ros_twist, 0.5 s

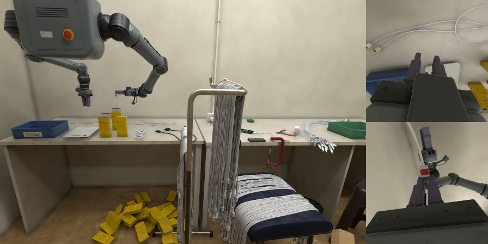R 512 -59 271, 0 100 0, -100 0 0, 11. L 502 190 167, 0 0 -100, -31 -95 0, 28. Base. Camera -985 -529 440, 96 -5 -27, -4 -100 2

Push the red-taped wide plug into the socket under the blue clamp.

right_twist: {linear: {x: 0.000, y: 0.000, z: 0.000}, angular: {x: 0.00, y: 0.00, z: 0.00}}
right_gripper: {position: 0.000}
left_twist: {linear: {x: 0.012, y: -0.087, z: 0.021}, angular: {x: -0.65, y: -0.48, z: -0.39}}
left_gripper: {position: 0.028}
cmd_vel: {linear: {x: 0.000, y: -0.001}, angular: {z: 0.000}}
